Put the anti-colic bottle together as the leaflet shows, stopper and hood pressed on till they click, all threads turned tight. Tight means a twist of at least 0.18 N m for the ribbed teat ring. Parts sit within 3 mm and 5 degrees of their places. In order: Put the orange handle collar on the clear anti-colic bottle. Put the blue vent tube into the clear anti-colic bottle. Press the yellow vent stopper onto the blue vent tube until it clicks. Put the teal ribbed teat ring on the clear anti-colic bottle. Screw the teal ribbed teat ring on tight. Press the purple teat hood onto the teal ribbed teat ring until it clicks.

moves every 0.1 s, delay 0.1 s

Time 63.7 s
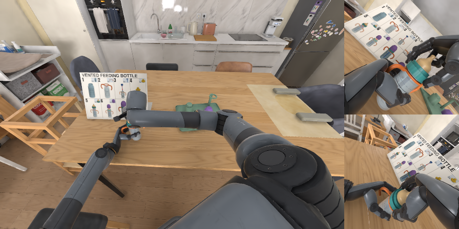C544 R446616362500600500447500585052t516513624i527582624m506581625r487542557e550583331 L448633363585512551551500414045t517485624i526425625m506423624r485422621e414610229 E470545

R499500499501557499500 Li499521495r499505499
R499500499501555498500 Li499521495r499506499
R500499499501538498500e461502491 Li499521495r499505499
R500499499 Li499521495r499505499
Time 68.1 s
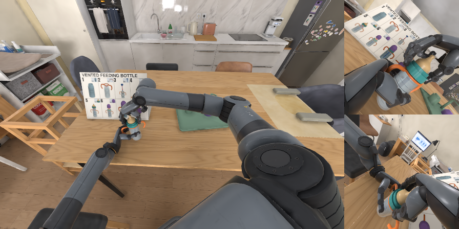C544 R446616362501600501400501509053t517512624i527582625m506581624r487541557e554571336 L448633363585512551551500414045t517485624i526425625m506423624r485422621e414610230 E470545

R500501499501550500500 Li499521495r499505500
R499501499501548500500 Li499521495r499505499
R500500499501537500500 Li499521495r499505499
R500500499501527500500 Li499521495r499505499
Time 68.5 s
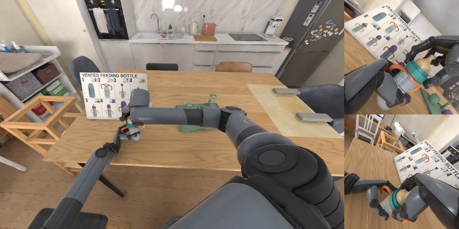C544 R446616362500600501430500572053t517512624i527582625m506581624r487542557e553580332 L448633363585512551551501414045t517485624i526425625m506423624r485422621e414610230 E470545

R500500500500523500500 Li499521495m500511498r499505500
R500500500500522500500 Li499521495r499505500
R500500499500522499500 Li499521495r499505500
R500500499500522499500e482502500 Li499521494r499505499
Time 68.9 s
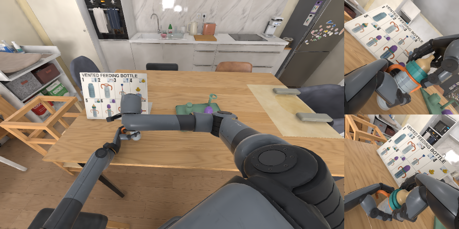C544 R446616362500600501460499592053t517512624i527582625m506581624r487542557e546584330 L448633363585512551551501414045t517485624i526425625m506423624r485422621e414610229 E470545

R500500499501522499500e482498501 Li499521494r499505499
R500500499500522499500t499513498m500492499r500501500 Li499521494r499505499
R500500499500522500500 Li499521495r499505500
R500500499500522500500 Li499521495r499505500
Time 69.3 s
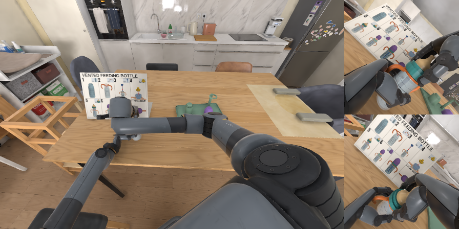C544 R446616362501600501493500600053t515512624i527582625m506581625r486543557e538585330 L448633363585513551551501414045t517485624i526425625m506423624r485422621e415610229 E470545

R500500499500522499500t503513499m500491499 Li499521495r499505499
R500500499500522499500 Li499521494r499506499
R500500499500522500500e478500496 Li499521494r499506499
R499500499500522500500t506513499e482486505 Li499521494r499505499
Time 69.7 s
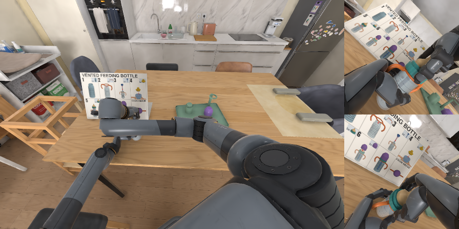C544 R446616362501600501525499597052t513513623i527582625m506581625r486543557e529587327 L448633362586513550550501414045t516485624i526425625m506423625r485422621e415610229 E470545

R499500499499522500500e486463518 Li499521494r499505499
R500500501500520500500e489458519 Lt505462489i499521495r499505499
R501500502500512500500t508512499i499493499e493475510 Li499521494m500512497r499505499
Li499521494r499505499
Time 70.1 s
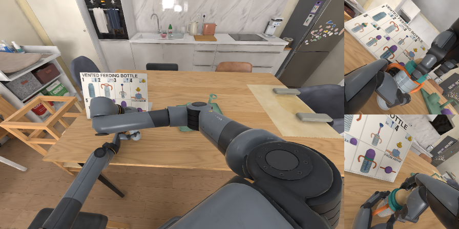C544 R446616361501600501552499585051t511513623i527582625m506579625r486543557e523575332 L448633363586512550550500414044t517485623i526425625m506423625r485422621e414610230 E470545

R500500500499502500500t511512499 Li499521494r499505499
Li499521494r499505499
Rt512513500 Li499521494r499505499
Rt507509500i499496500m500496499 Li499521494r499505499
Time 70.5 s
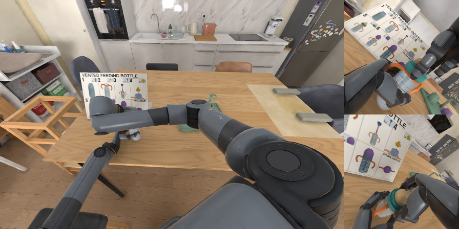C544 R446616361501600500553499585051t512512623i527581625m506579625r486543557e522573333 L448633362586512549550500413044t517484623i526425625m506423625r485422621e414610230 E470545

Rt501502500i500499500m500499500e499495502 Li499521494r499505499
R500499500t499500500i500501500m500501500 Li499521494r499505499
Rt499499500i500501500m500501500 Li499521494r499505500
Rt500498500i500502500m500502500 Li499521495r499505500
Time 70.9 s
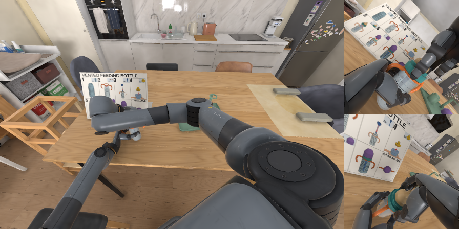C544 R446616361501600500553499585054t511511623i527583625m506580625r486543557e522571334 L448633363586512550550500414044t518484623i526425624m506423624r485422621e414610230 E470545

Rt500498500i500502500m500503500 Li499521495r499505500
Rt502495500i501506500m500508500r500499502 Li499521495r499506499
Rt503496500i500504500r500499505 Li499521495r499506499
Rt504497500i500502500m500504500r500499505 Lt503463489i499521495r499506499
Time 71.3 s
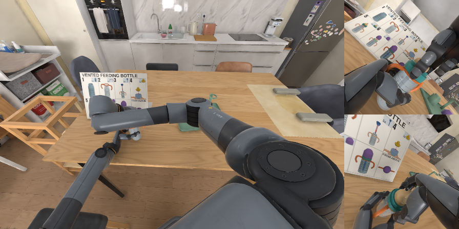C544 R446616361501600500554499584063t512507623i527587625m506586625r487542558e522572334 L448633363585512551551500414044t518484623i526425625m506423624r485422621e414610230 E470545

R500495500r500499505 Li499521495r499505499
R500484500t502500500r500499505e500486505 Li499521495r499505499
R503476502500498500500t501498500i500502500m500502500r500499504e505475510 Li499521495r499505499
R510473505500496499500e513475511 Li499521495r499505499
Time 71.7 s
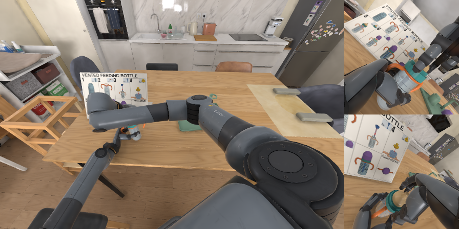C544 R446611361501600500554499584066t516506623i527588625m506588625r487541565e522569335 L448633363585512551551501414044t518484623i526425625m506423624r485422621e414610229 E470545

R521476509499492498500i500501500m500501500e524475512 Li499521495r499505499
R532483514499487497500e538479511 Li499521494r499505500
R542491517499483496500e551486507 Li499521494r499505500
R550499520499481496500e560489502 Li499521494r499505499
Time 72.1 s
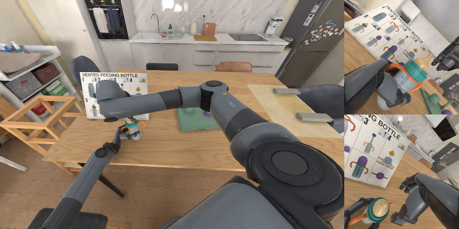C544 R457602366505600500540498592069t516504623i527589625m506590625r487541566e533558340 L448633363585512551551501414044t518484623i526425624m506423624r485422621e414610230 E470545

R553503522499479495500e562486497 Li499521495r499506499
R553505522498479495500 Lt502463489i499521495r499505499
R553505521498479495500 Li499521495r499505499
R553504521499479495500 Li499521495r499505499
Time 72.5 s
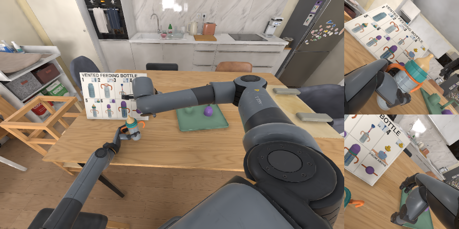C544 R480604376512599501509498600069t516504623i527589625m506590625r487541566e560553339 L448633363585512551551501414044t518484623i526425625m506423624r485422621e414610229 E470545

R553506521500479496500 Li499521495r499505500
R552508521500479496500 Li499521495r499505500
R552511520500479496500 Li499521494r499505500
R551514520501480496500 Li499521494r499506499
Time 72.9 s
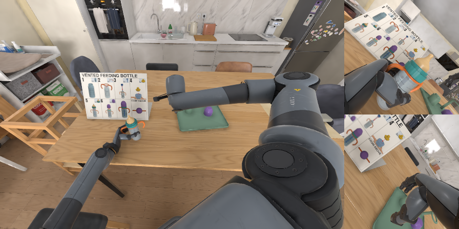C544 R504606385518598506476499597069t516504623i527589625m506590625r487541566e583545328 L448633363585512551551500414044t517484623i526425625m506423624r485422621e414610230 E470545

R551517520502480496500 Li499521495r499506499
R552518520503480497500 Li499521495r499506499
R552518520503480497500 Li499521495r499505499
R551518520502480497500 Li499521495r499505499
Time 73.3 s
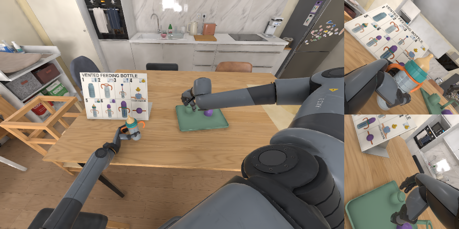C544 R527614394521597515447498585069t516504623i527589625m506590625r487541566e596536316 L448633363585512551551500414044t517484623i526425625m506423624r485422621e414610230 E470545

R550518519502480497500 Li499521495r499505499
R549517519502480497500 Li499521494r499505499
R543515516502483497500 Li499521494r499505500
R533511513503487497500 Li499521495r499505500
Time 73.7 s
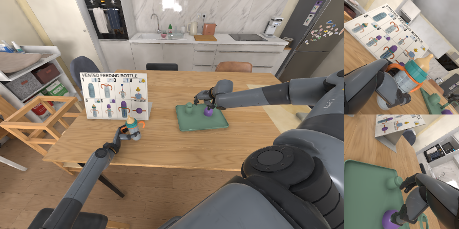C544 R549621403520595524424499565069t516504623i527589625m506590625r487541566e599533311 L448633363585512551551500414044t517484623i526425624m506423624r485422621e414610230 E470545

R523508510502490498500 Li499521495r499505500
R511504505 Li499521495r499506499
R502501501 Li499521495r499506499
R500500500500500499500 Li499521495r499506499
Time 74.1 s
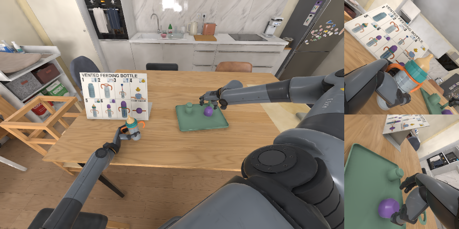C544 R557624406518594529417499556069t516504623i527589625m506590625r487541566e599533311 L448633363585512551551500414044t517484623i526425625m506423624r485422621e414610229 E470545

Li499521494r499505499
Li499521494r499505499
Li499521495r499505499
Li499521495r499505500
Li499521495r499505500
R501501501501500499500 Li499521495r499505499
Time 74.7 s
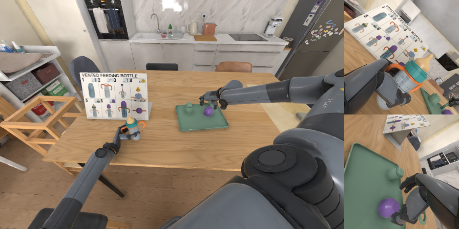C544 R557624406519594529417500556069t516504623i527589625m506590625r487541566e599533311 L448633363585512551551500414044t517484623i526425625m506423624r485422621e414610230 E470545

R502507502503500498500 Li499521495r499506499
R502513502504500497500 Li499521495r499506499
R502517501505500497500 Li499521495r499505499
R502518501506500497500 Lt502463489i499521494r499505499
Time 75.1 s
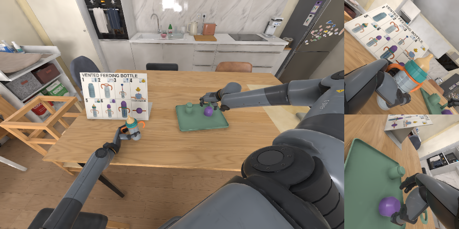C544 R558627407522592532417500556069t516504623i527589625m506590625r487541566e599535312 L448633363585512551551500414044t517484623i526425625m506423624r485422621e414610230 E470545

R504520502505500497500 Li499521494r499505499
R505520504504501497500 Li499521495r499505500
R504517506 Li499520495r499505500
R504514506501500499500t501505500i500497500m500497500 Li499520495r499505500
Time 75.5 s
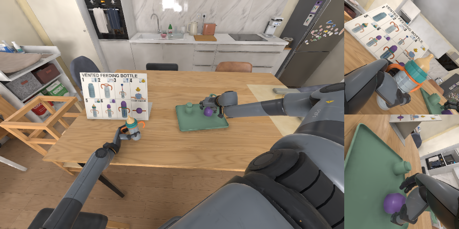C544 R559635408526588538417500556069t516504623i527589625m506590625r487541566e601544311 L448633363585512551551500414044t517484623i526425625m506423624r485422621e414610230 E470545

R503511505t501506501i500495500m500495500 Li499521495r499506499
R502508503501500500500t500506500m500495500 Li499521495r499506499
R501504502t500505500i500495500m500495500 Li499521495r499506499
Ri500495500m500495500 Li499521494r499505499
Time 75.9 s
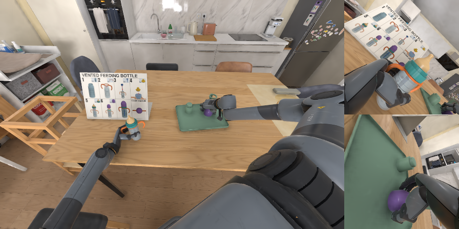C544 R561641410527588540417500556059t517509624i527585625m506585625r487541566e600550312 L448633363585512551551500414044t517484623i526425625m506423624r485422621e414610230 E470545

Rt500504500i500495500m500495500 Li499521494r499505499
Rt500501500i500500499m500499500 Li499521495r499505499
Rt501513499i500496500m500495499r500500499 Li499520495r498505500
R499500500t502524496i499490499m500490497r500500497 Li499520495r498505500
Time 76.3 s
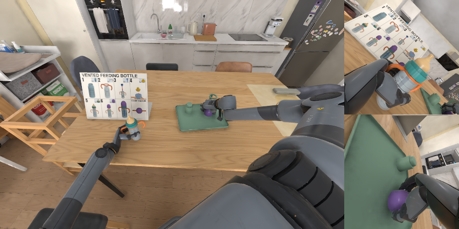C544 R561641411527588540417500556054t517511624i527582625m506581625r487541566e600550312 L448633363585512551551500414044t517484623i526425625m506423624r485422621e414610230 E470545

Rt502529494i499486498m500486496 Li499521495r498505500
Rr500500497 Li499521495r498506499
Rt502529494i499484498m500484497r500500497 Li499521495r498506499
Rt502528494 Li499521494r498506499
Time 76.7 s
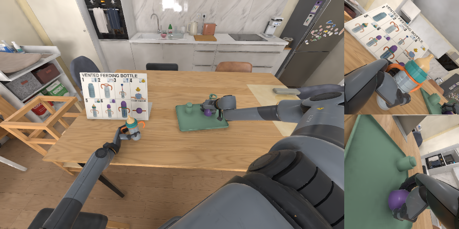C544 R561641411527588540417500556048t517516623i527580624m506580624r487541563e600551312 L448633363585512551551500414044t517484623i526425625m506423624r485422621e414610230 E470545

R498499499r500500497 Li499521494r498505499
R493493495 Li499521494r498505499
R486487491r500501497 Li499520495r498505500
R476480488500499500500 Li499520495r498505500
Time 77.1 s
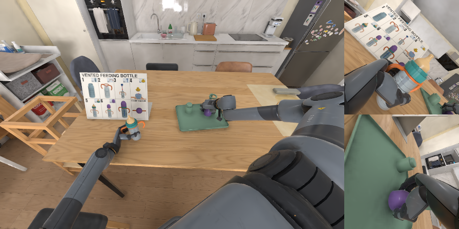C544 R559640410527588540417500556047t516516623i526579624m506579625r487541559e601550311 L448633363585512551551500414044t517485623i526425624m506423624r485422621e414610229 E470545

R466474485 Li499520495r498505500
R459470483500499500500r500501499 Li499520495r498506499
R455468481500499500500 Li499521495r498506499
R454467481500498500500e495483503 Li499520495r498506499
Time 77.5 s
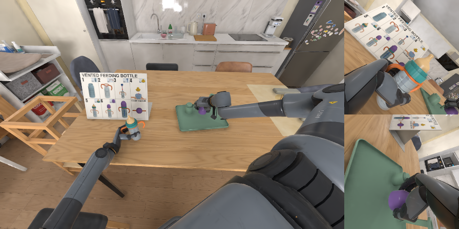C544 R546629403526588540417499555046t516516623i526579624m506579625r487542557e601542311 L448633363585512551551500414044t517484623i526425625m506423624r485422621e414610230 E470545

R454467481 Li499521495r498505499
R453467482500499500500 Li499521495r498505499
R453468481500498500500 Li499521494r498505499
R453467481 Li499521494r498505500
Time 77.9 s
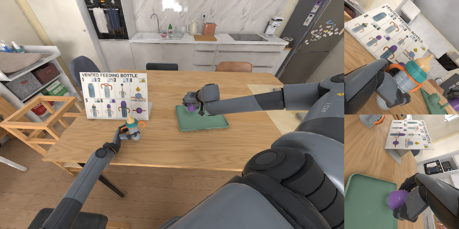C544 R525614395526587541416499554046t516516623i526579624m506579625r486543557e599537312 L448633363585512551551500414044t517484623i526425625m506423624r485422621e414610230 E470545

R453468481500499501500 Li499521494r498505500
R451474480500499501500 Lt503463489i499520495r498505500
R449479480500498500500 Li499520495r498506499
R447484479500498500500 Li499520495r498506499
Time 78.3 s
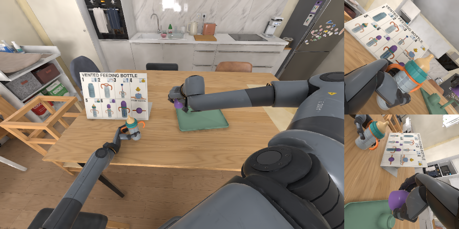C544 R505601386524588542415498552046t516516623i526579624m506579625r486543557e595541318 L448633363585512551551501414044t517484623i526425624m506423624r485422621e414610230 E470545

R446489479500498500500 Li499520495r498506499
R445493478e462524527 Li499520495r498505499
R444494477500498500500e455520526 Li499520495m500511498r498505499
R444494477501498501500 Li499520495r498505500
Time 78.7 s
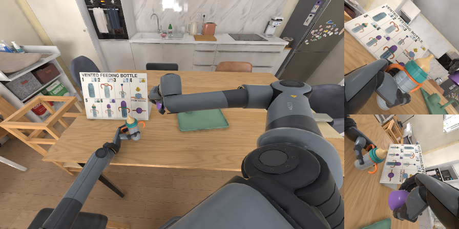C544 R481596376523588542413499550046t516516623i526579624m506579625r486543557e580552330 L448633363585513551551501414044t517484623i526425625m506423624r485422621e414610229 E470545

R445495477501498501500t504528493 Li499520495r498505500
R448498478 Li499521495r498505500
R453503480500498500500 Li499521495r498506499
R463512484 Li499521495m500512498r498506499
